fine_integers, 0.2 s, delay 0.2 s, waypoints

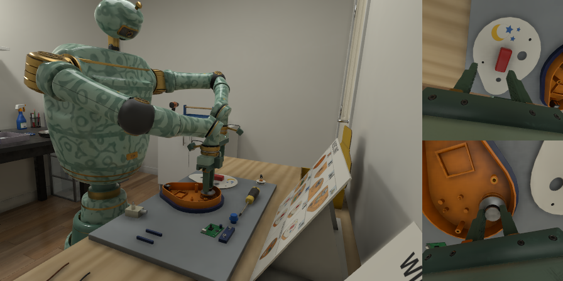R 451 54 818, 0 0 -100, -2 100 0, 28. L 407 248 861, 0 0 -100, 2 -100 0, 56. Base. Camera 795 -705 1150, -40 90 -19, 91 42 4
45090,5361,81804,255,-31365,75,2756,40680,24813,86139,-31412,-319,-10,5584,0,0,0

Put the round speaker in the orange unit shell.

45090,5361,80404,149,-31473,-28,1779,40670,24759,86057,-31480,-323,11,5584,-27,-16,4
